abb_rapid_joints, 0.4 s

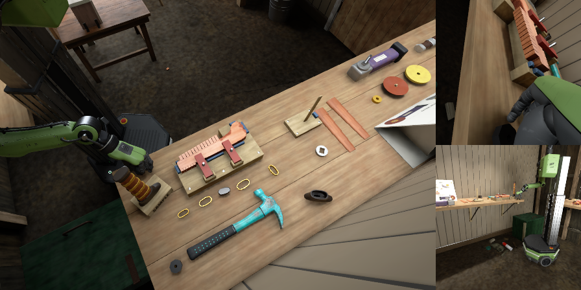R joints -32 38 121 -55 25, 327 -350 838, 0 -31 -95, 100 0 1, 34, tips 15 13 125, 15 81 125, 6 43 74, -10 40 66. Torso joints 783. Base. Camera 624 -613 1623, -3 43 -90, 100 6 -1
MoveAbsJ [-32.1,37.9,121.2,-55.1,24.6], vmax, fine, tool0;
g_MoveTo 34.2;
Set_thumb [15.2,12.8,124.6];
Set_index [15.3,80.8,125.3];
Set_middle [6.0,43.2,73.8];
Set_ring [-10.0,40.1,65.7];
Set_torso [783.3];
Set_base [0.0,0.0,0.0];

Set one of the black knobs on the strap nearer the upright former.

MoveAbsJ [-32.2,37.9,121.3,-55.1,24.7], vmax, fine, tool0;
g_MoveTo 15.0;
Set_thumb [15.2,28.6,123.7];
Set_index [15.3,65.4,124.4];
Set_middle [5.9,43.4,73.6];
Set_ring [-10.0,40.3,65.3];
